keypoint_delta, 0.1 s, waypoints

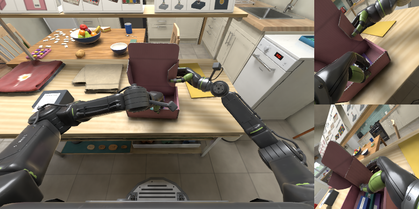R 71 355 479, -98 17 4, 4 -1 100, 41, tips 15 16 125, 21 72 125, 4 72 125, -12 72 122, -27 75 109. L 6 438 332, 10 99 3, -30 6 -95, 0, tips 17 -42 123, 25 -56 125, 6 -51 125, -10 -43 56, -22 -41 51. Base. Head 0 50. Camera 1302, 0 77 64, 100 0 0

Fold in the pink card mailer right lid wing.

R496502503501500502499500493t501501500i500495500m500495500r500495500l500496500 L501506500500500498500500498t501464479i495516492m499515491r500500500l500500500 B500500500 E497499
